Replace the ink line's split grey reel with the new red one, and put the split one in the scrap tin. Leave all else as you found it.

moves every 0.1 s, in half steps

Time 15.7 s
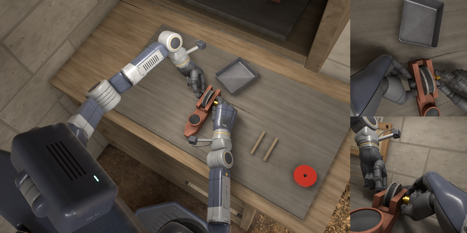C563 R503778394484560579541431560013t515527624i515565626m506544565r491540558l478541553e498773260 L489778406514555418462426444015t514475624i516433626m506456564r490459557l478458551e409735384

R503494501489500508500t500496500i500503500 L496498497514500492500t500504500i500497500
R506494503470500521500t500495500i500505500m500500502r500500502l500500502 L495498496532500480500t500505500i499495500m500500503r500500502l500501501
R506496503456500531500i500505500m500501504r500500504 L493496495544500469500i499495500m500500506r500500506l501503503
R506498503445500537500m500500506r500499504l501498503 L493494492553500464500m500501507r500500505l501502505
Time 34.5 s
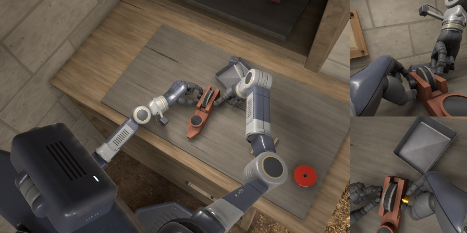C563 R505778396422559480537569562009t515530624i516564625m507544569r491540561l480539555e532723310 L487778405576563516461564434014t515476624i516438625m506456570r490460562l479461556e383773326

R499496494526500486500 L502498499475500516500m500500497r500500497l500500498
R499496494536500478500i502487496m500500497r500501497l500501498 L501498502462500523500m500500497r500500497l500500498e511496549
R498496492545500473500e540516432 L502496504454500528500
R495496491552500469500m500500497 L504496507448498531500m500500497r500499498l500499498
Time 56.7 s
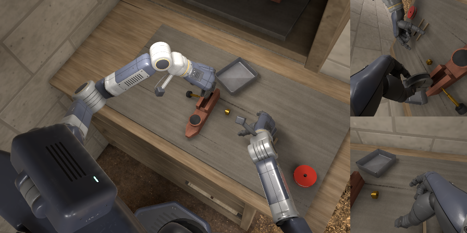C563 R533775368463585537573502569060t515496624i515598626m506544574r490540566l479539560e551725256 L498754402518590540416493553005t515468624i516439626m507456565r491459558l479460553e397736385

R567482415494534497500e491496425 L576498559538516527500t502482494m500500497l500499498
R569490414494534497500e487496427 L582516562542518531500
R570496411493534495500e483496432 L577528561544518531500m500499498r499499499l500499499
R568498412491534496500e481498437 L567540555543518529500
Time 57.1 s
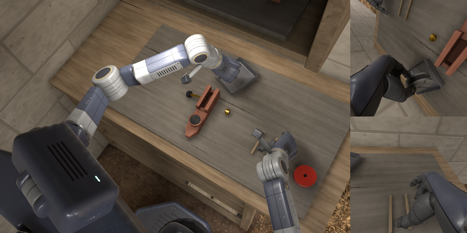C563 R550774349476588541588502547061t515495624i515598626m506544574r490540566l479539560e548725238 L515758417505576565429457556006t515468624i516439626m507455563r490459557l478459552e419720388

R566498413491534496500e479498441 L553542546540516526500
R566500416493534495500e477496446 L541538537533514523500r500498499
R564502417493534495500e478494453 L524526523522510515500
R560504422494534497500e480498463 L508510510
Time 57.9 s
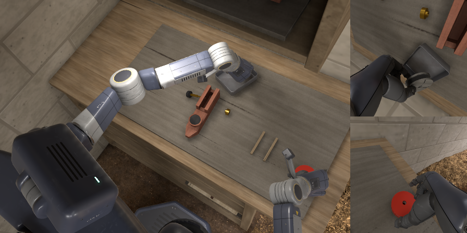C563 R572777323498592539600500506061t515495624i515598626m506544574r490540566l479539560e540726222 L523764424501562578441437551006t515468624i516439626m507455562r490457556l478458551e436715381

hold
hold
hold
hold
Lt503482494
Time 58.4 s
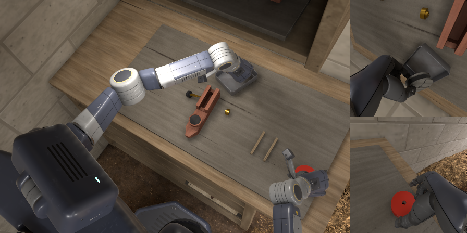C563 R572777323498592539600500506061t515495624i515598626m506544574r490540566l479539560e540726222 L523764424501562578441437551006t515468624i516439626m507455562r490457556l478458551e436715381

R495498503 L496500500
hold
hold
R497502499 L495500498
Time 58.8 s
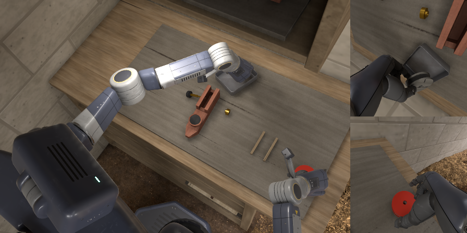C563 R572777323498592539600500506061t515495624i515598626m506544574r490540566l479539560e540726223 L523764424501562578441437551006t516468624i516439626m507455562r490457556l478458551e436715381

R497520499 L497516499
R497536499 L500532500502502499500
R500526500499502498500 L499536498
R499512498t500504500i500496500 L499532498
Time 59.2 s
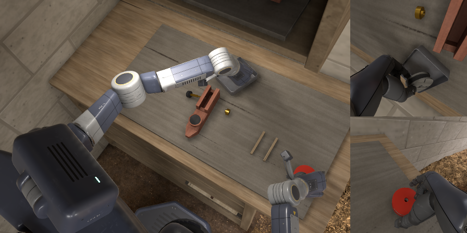C563 R572783323498592539600500505061t515495624i515598626m506544574r490540566l479539560e539730223 L523770424502561579442436551006t516468624i516439626m507455562r490457556l478458551e436718380

R497512499t500505500 L497524499
R497520499i500496500e498506501 L496518497500500500500t502486496i501514496
R497516499t500504500i500496500 L495510498t500495499i500505499
Rt500505500i500496500 Lt500501500i500499500
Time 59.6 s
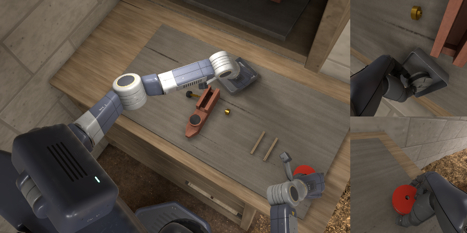C563 R572786323498592539600500505051t515502624i515592626m506544574r490540566l479539560e538731224 L524775424501561579442436551007t516469625i516438626m507455562r490457556l478458551e436720379

Ri500496500 Lt500502500i501498500
Rt500504500i500496500 Lt500503500i500497500
Rt500504500i500496500 Lt500504500i500496500
Rt500502500i500498500 L497498499t500508500i500493500m500501505r500502504l501502502
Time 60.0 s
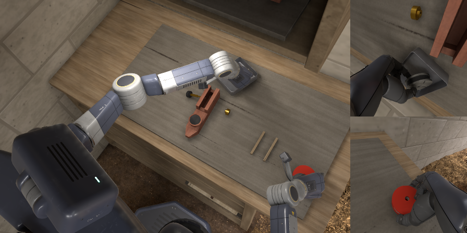C563 R572786323498592539600500505047t515505624i515589625m506544574r490540566l479539560e538731224 L523775424501562579442436551013t516473625i516433626m507455563r490457556l478458551e436720379

Rt500509500i500492500m500500498r500500498l500501498 Li499494499m500501506r500501503l500501503
Rt501516500i501485500m500500497r500500497l501500497 Lm499500507r500502507l501502506
Rt501518500i501483500m500500497l501501497 Lt499501500m499500506r500500504l500501504
Rt501519499i502481499m500500497r500500497l501501497 Lm500500505r500500502l500500503
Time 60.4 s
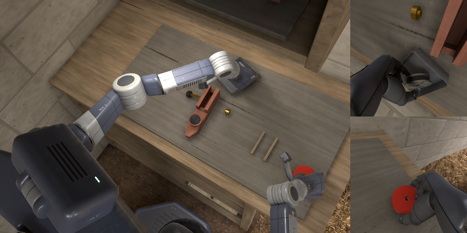C563 R572786323498592539600500505044t515507625i515588626m506544571r490540563l479540557e538731224 L524775424501562579442436551021t515478625i515428625m506456571r490459562l478461557e436720379

Rm500500497r500500497 Li500501500m500501504r500500502l500500502
Rm500500497r500500497l500500498 Li500501500m500500502
Ri501482499m500500497r500500497l500500498 Lm500500501r500500502
Lr500500502l501500501
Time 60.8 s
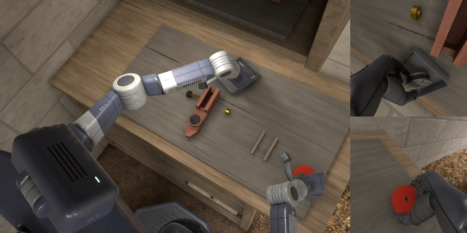C563 R572786323498592539600500505044t515507625i516588626m506544568r490540560l479540554e538731224 L524775424501561579442436551020t515478625i515428625m506457574r490459564l478461559e436720379

Rm500500497r500501497l500501498
Lr500501501
Rm500500497l500501498 Lr500501501
R497492499m500501498r499501498 L496496497
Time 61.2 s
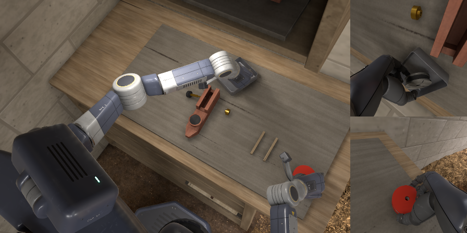C563 R572786323498592539600500505044t515507625i515588625m506544565r490541557l478541552e538731224 L524775424501561579442436551020t515478625i515428625m506457574r490460566l479461559e436720379

R497478499 L497492490
R492464507504498503500 L497484481
R478456521510492506500 L495478475499500498500
R461452542516486509500e510488506 L492470473494498494500
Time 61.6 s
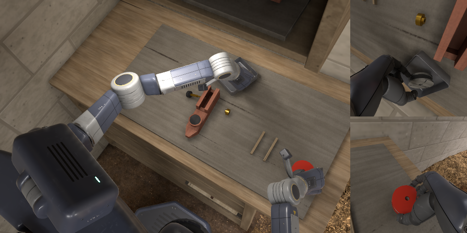C563 R569779327494590543600502509045t515507625i515588625m506545563r490542556l478541551e539729223 L523771420502562578441437551020t515478625i515428625m506457574r490460566l479461559e435720380

R443454563527478515500e508494511 L484458475486496487500
R430460577531474519500e506506515 L477446479475494479500
R428462581534472520500e505514522 L471434480466492471500e441502530
R429464582533472518500e507516526 L465428478460490465500
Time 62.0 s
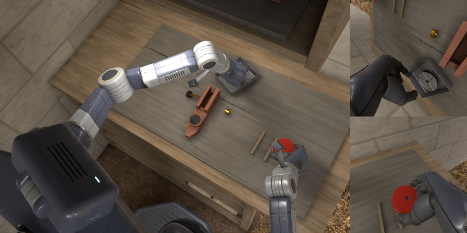C563 R555770342475578558596511527045t515507625i515588625m506545563r490542556l478541551e541730226 L520761415509574567431456557020t515478625i515428625m506457574r490460566l479461559e424720386

R430466580533474518500e509514534 L461432476459490463500
R431470579534472520500e511512537 L459446468456490462500i500501500
R433478578535472522500e515508540 L457462460457490464500
R438484570534474520500 L461474458461492467500
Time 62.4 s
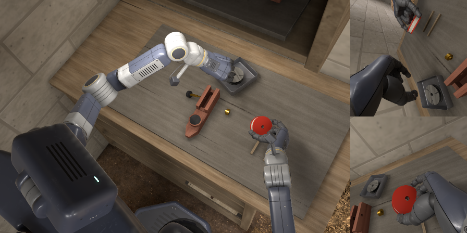C563 R538763362448553567584515553045t515507625i515588625m506545563r490542556l478541551e543732234 L511749406530587540419501559020t515478625i515429625m506457574r490460566l479461559e408729387

R451490557527478515500 L469482465468494472500
R462494544523482513500 L474488469474494478500
R462498539520482512500e552408565 L476490470478494480500
R467500539519486510500t502518499m500500499r500501500e563346607 L479490475481496483500
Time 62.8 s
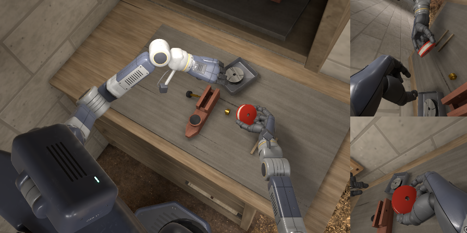C563 R528761373434536566573513567045t515507625i515588625m506545563r490542556l478541551e551723245 L506746398544586525419527552020t515478625i515429625m506457574r490460566l479461559e399741382

R477494540519490510500e540368615 L480494481483496486500
R469490540520486512500 L481494483484496488500
R461492542521482513500 L486494483487498489500
R452492554525478516500 L492496489
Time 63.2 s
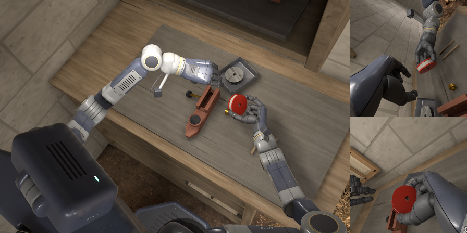C563 R521759382424519562564508577045t516507625i515588625m506545562r490543556l478541551e555705266 L503745395551584517421539547020t515478625i515429625m506457574r490460566l479461559e394747378

R447492561528476519500
R451494557528478517500 L500500500500500500500
R462496544520484512500e475532571
R479496520510492506500
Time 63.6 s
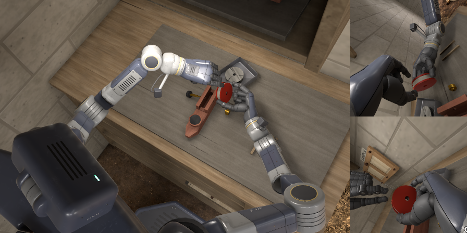C563 R511758393414500551551500586045t516507625i515588625m506545562r490543556l478541551e551712284 L503745395551584517421539547020t515478625i515429625m506457574r490460566l479461559e394747378

hold
R500498496
R501498497500502500500 L498498496
hold
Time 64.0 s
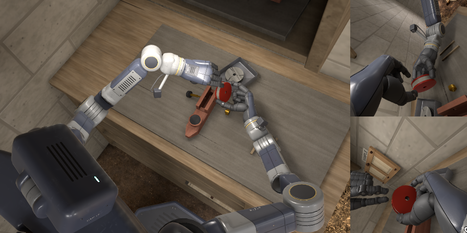C563 R511758393414500551551500586045t516507625i515588625m506545562r490543556l478541551e550713285 L503744395551584517421539547020t515478625i515429625m506457574r490460566l479461559e394748378

hold
R497500499
R498500496 L501498497
hold
hold
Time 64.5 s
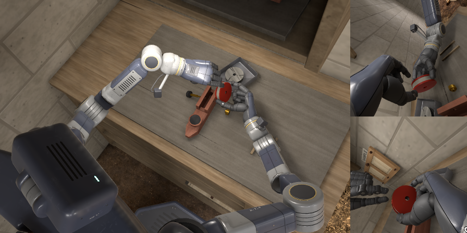C563 R511758393414500551551500586045t516507625i515588625m506545562r490543556l478541551e550713285 L503745395551584517421539547020t515478625i515429625m506457574r490460566l479461559e394747378

hold
L508514498501500502500
R499498498 L520528498502500504500t500495500i500504500
L521528500t500494500i500505500
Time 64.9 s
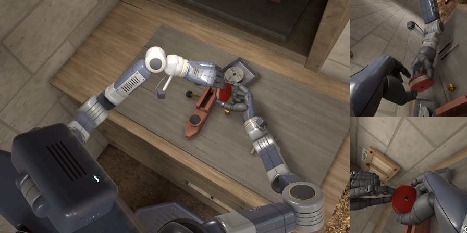C563 R511758393414500551551500586045t516507625i515588625m506545562r490543556l478541551e550713285 L506748395550585517420537547017t515475625i515431625m506457574r490460566l479461559e396748377

L513520502t500494500i500505500
L504512500t500494500i500505500
L499504498500500500500t500495500i500505500
Lt500495500i500505500
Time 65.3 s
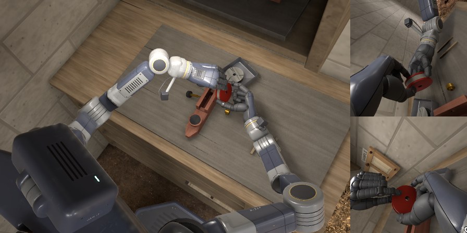C563 R511758393414500551551500586045t516507625i515588625m506545562r490543556l478541551e550713285 L508751395550585517420537547008t515469625i515436626m506457574r490460566l479461559e397748377

Lt500499500
Lt501493498i501506498r500500499
Lt501487496i502512496m500500497r500500497l500500498
Rt501514500i500486500 Lt502482494i503517494
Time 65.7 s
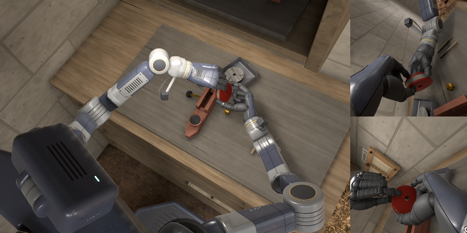C563 R511758393414500551551500586045t516507625i515588625m506545562r490543556l478541551e550713285 L508751395550585517420537547006t515468625i516438625m506456572r490460564l479461558e397748377

Rt500505500i500495500 Lm500500497r500500497l501500497
Rt500499500i500501500 Lt501482494m500500497r500500497
Rt500498500i501502500 Lt501483494i502517494m500500497r500500497l501500498
Rt500497500i500503500 Lm500500497r500500497l500500498
Rt500496500i500504500
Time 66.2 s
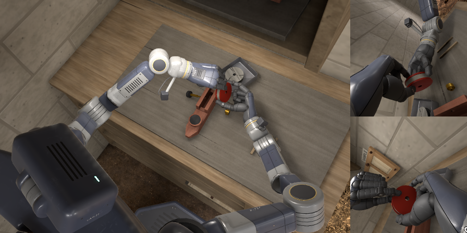C563 R511758393414500551551500586050t516503625i515591625m506545562r490543556l478541551e550713285 L508751395550585517420537547005t515467624i515438625m507456568r491460560l479460555e397748377

Rt500494500i500506500m500499505r500499502l500499502 Lm500500497r500500497l500500498
Rm500499506r500498506l501498505
Rm500500507r500500505l500499504 Lm500500497r500499498l500499498
Rm500500506r500499503
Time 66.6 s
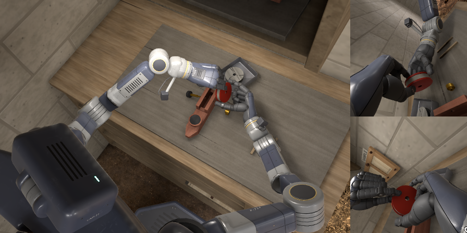C563 R511758393414500551551500586058t516498625i515596625m506544569r490541561l478540556e550713285 L508751395550585517420537547005t515467624i515438625m507456565r491460558l479460552e397748377

Rm500500505r500500502l500500502 Lm500499498r499499499l500499499
Rm500499504r500500502
R501498497r500500502 Lm500499499r499499499l500499499
R512498489m500500501r500500502l501500502e502504492
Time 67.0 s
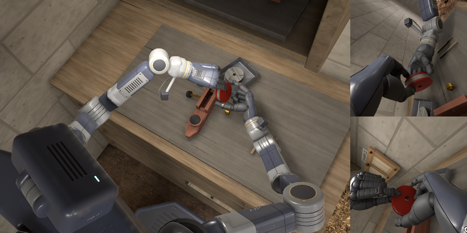C563 R512758393414500551551500586057t516498625i515596625m506543574r490541564l478540557e550713285 L508751395550585517420537547006t515467624i515438625m507455563r490459557l478459552e397748377

R526498481r500500502e505510477 L497498499501500502500
R533498477501498493500r500500502 L488502502504500507500r500498499
R533498477500496488500l500499501e506490483 L480504504507500512500
R519498485r500499501e504512475 L483502502505500509500
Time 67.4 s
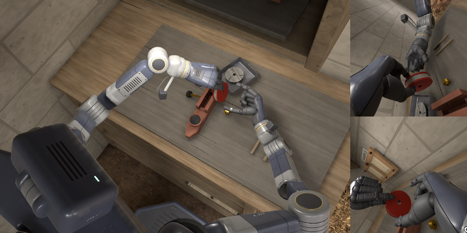C563 R519758388413504550550497587057t516498625i515596625m506544574r490541566l479539559e552712280 L505752396545587520418531548006t515467624i515438625m507455563r490457556l478458551e396747378

R503498494501498497500e500534470
Re495546471
Re493544474 L499498498
Re490542478
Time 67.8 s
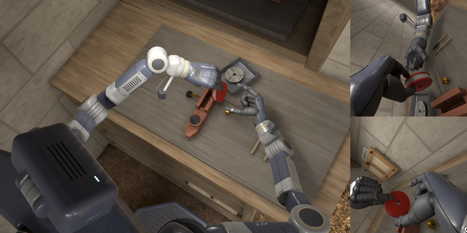C563 R519758388413504549549497587057t516498625i515596625m506544574r490540566l478539560e552721273 L505752396544587520418530549006t515467624i515438625m507455563r490457556l478458551e396747378

Re488542479
Re486542483
Re485540485
Ri500499500e484538488
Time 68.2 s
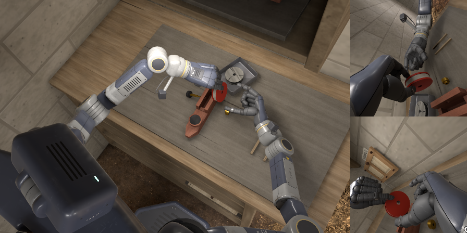C563 R519758388413504549549497587057t516498625i515596625m506544574r490540566l478539560e549730268 L505752396544587520418530549006t515467624i515438625m507455563r490457556l478458551e396747378

R503498496499496487500t500508500i500491500e494514494 L488502502506500506500
R507494492501490468500t500511500i500488500 L470508507511500517500
R506490490502486453500t500510500i500488500 L463512511515500524500e487472521
R500490491500482445500t499510500i500488500 L463516511517500527500
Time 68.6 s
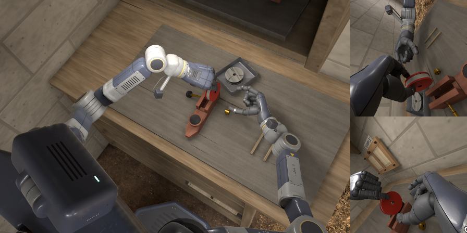C563 R521758387413523544542487590042t516507625i515585625m506544574r490540566l478539560e550727268 L499754398535590527415518550006t515467624i515438625m507455563r490457556l478458551e394744381

R498492492499482444500t499510500i500490500 L472514506515500524500
R498492492500482445500t500509500i500495500 L485512501512500518500
R497492490501482447500t500499500i500498500e511438517 L493508499507500512500
R495492491501480444500t500503499i500492499m500500499r500500499l501501499e508436514 L497502499503500505500
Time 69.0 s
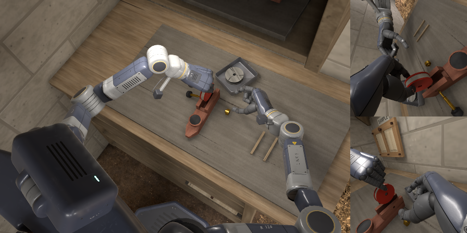C563 R521758384427561531517472595030t515515625i515576626m506544574r490540566l478539560e554712270 L495757400521591535414500551006t515467624i515438625m507455563r490457556l478458551e394740383

R495492491500482443500i500498500m500500501r500501500l501500500 L499500498
R493492492501482444500t500505499i500496499m500500499r500500499
R493494492500482445500t500502500i500503500m500500501r500500501
R493494492501482447500
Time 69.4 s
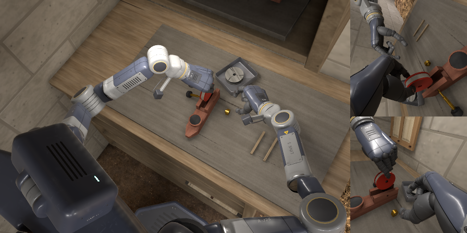C563 R521758383456587523491470595024t515519624i515573625m506543574r490540566l479539560e554695274 L495757400521591535414500551006t515467624i515438625m507455563r490457556l478458551e394739383

R495496491499484453500
R495496491499488462500
R494496494500492475500
hold
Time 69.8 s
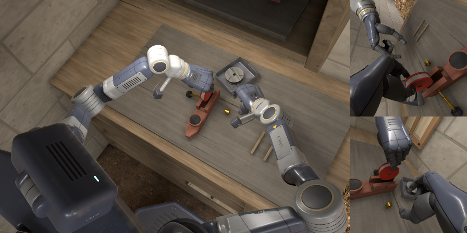C563 R521758381477595520476474594024t515520624i515574625m506543575r490540566l479539560e552682278 L495757400521591535414500551006t515467624i515438625m507455563r490457556l478458551e394739383

R499500498501500497500
hold
hold
L497502499t502485495i503516494
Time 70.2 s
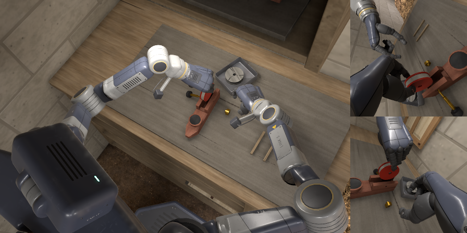C563 R521758381477595521477474594024t515520624i515574625m506543575r490540566l479539560e552682278 L495757400521591535414500551006t515467624i515438625m507455563r490457556l478458551e394739383

L498508501499502498500t501486496i502515495
L498514501t501487496i502514496
L497518499499500498500i502513496
L499526498t501487496
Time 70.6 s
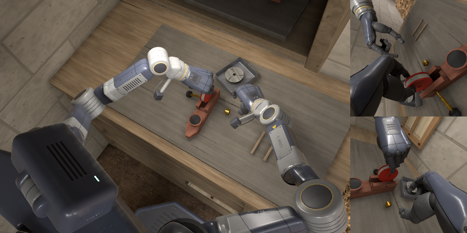C563 R521758381477595521477474594024t515520624i515574625m506543575r490540566l479539560e552682278 L495760400522591534414501552006t515467624i515438625m507455563r490457556l478458551e394741382

L499534498t501488496
L499538498
L497538499i502512496
L497530499t501488497
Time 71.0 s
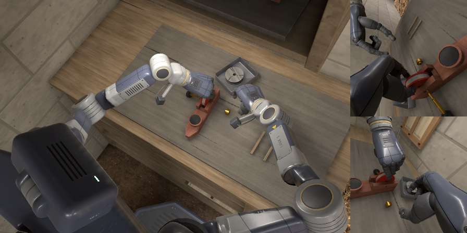C563 R521758381477595521477474594024t515520624i515574625m506543575r490540566l479539560e552682278 L495769400522591534414501552006t515468624i515438625m507455563r490457556l478458551e393746379

L499520498t501489497
L499510498t501495499i501505499
Lt500500499i500499500
Lt500501500i500498500
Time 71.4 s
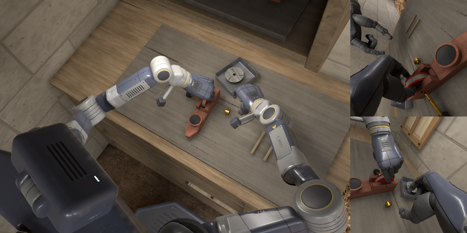C563 R521758381477595521477474594024t515520624i515574625m506543575r490540566l479539560e552682278 L495772400522591534414501552008t515469624i515436626m507455563r490457556l478458551e393747378

Lt500503500i500497500
Lt500504500i500497500
Lt500505500i500496500m500501503r500502502l500501501
Lt500504500m500500506r500501504l501503503
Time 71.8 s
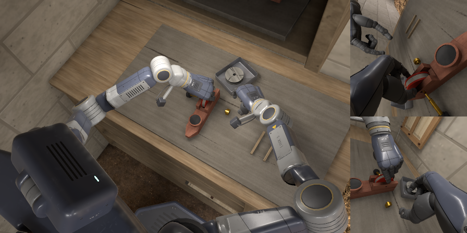C563 R521758381477595521477474594024t515520624i515574625m506543575r490540566l479539560e552682278 L495772400522591534414501552014t515474624i515432625m507456565r490458557l478459552e393747378

Lm500500506r500503504l501502505
Lm499500506r500501506l500501503
Lm500501504l500500502
Lm500501504r500500504l500500502
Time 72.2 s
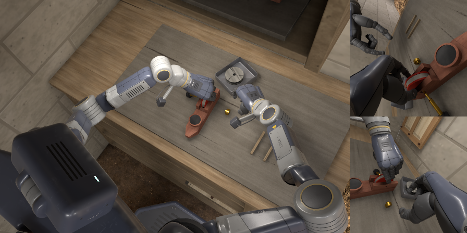C563 R521758381477595521477474594024t515520624i515574625m506543575r490540566l479539560e552682278 L495772400522591534414501552016t515475624i515431625m506456572r490460563l478461556e393747378

Lm500500502
Lm500500502r500500502l501500502
hold
Lr500500501l500500502
L495492496
L491478491t500501500i499499500l500500501
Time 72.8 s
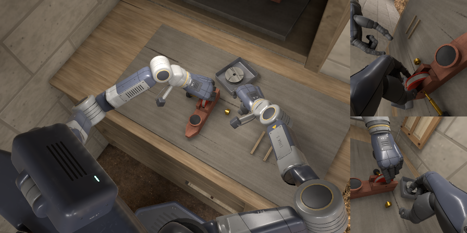C563 R521758381477595521477474594024t515520624i515574625m506543575r490540566l479539560e552682278 L495770399522591534414501552016t515475624i515431625m507457574r490460566l478461559e392747378

L484470493492492498500t500505500i499496500
L479472500481482494500i500496500
R487500505502492495500t500504500i500496500 L472480511471474493500i500497500e480506493
R467504516505482484500 L464490522461464492500e474512487
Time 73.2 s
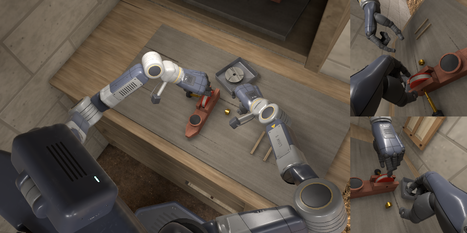C563 R521758382478595521474474593023t515520624i515574625m506543575r490540566l479539560e551682279 L491766400522594525409510540022t515479624i515427625m507456574r490460566l478461559e389747377

R448506526507472471500i500496500 L463494527456460490500
R433508532509464463500t500503500m500500499r500500499 L461496528455458488500
R426510536510458460500t500508499i500492499m500500497r500500497l500501498 L462502526456458490500
R426512536510458460500t500502500i500497500m500500499r500500499l500501500 L467508523458460491500
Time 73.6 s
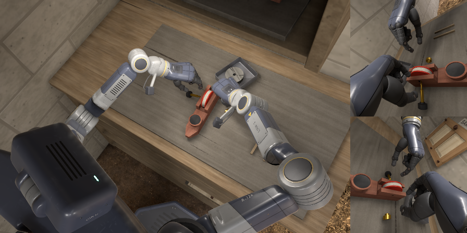C563 R506760390500597524441480578013t515527624i516567625m506543573r490540565l479539559e546679292 L482766405527596496404527499023t515480624i515427625m507456574r490460566l478461559e384753372

R431514533512458459500t501508498i501492498m500500498r500500498l500500499 L471516523458460491500
R437516530512458459500t500496501i500504501m500500502r500500502l500500501 L474526523456458490500
R450518521509464463500i499504501 L474530523456458490500
R469516510507472471500 L473532522458458489500
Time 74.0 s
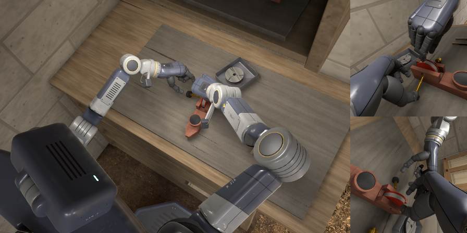C563 R494764397519592535417496556016t515525624i515569625m506543574r490540566l479539559e536676306 L476771410539589475413527459023t515480624i515427625m507456574r490460566l478461559e382759364

R486510503505482484500 L475532521458458489500e491522466
R495504498503492494500 L477532520456460490500
L479530516456460490500
R501498497500500500500 L485528510457458492500
